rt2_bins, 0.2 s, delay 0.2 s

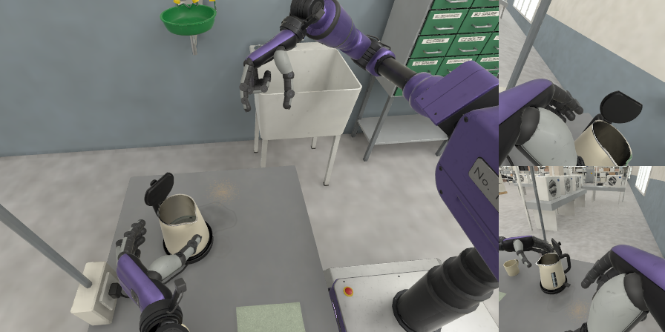R 650 -494 385, 0 56 -83, 100 0 0, 72, tips 27 14 218, 26 150 220, 11 76 130, -17 70 116, -37 69 104. L 990 -127 197, -27 -88 -38, -95 30 -3, 152, tips 26 7 217, 37 -171 219, 7 -170 219, -22 -172 213, -48 -172 185. Camera 766 302 938, -4 -68 -73, -100 8 -2

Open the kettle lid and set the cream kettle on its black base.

0 128 128 128 128 128 128 145 128 128 128 128 128 128 128 128 128 128 128 128 128 128 128 131 138 146 128 128 128 25 128 128 128 128 128 128 128 128 128 128 128 128 128 128 128
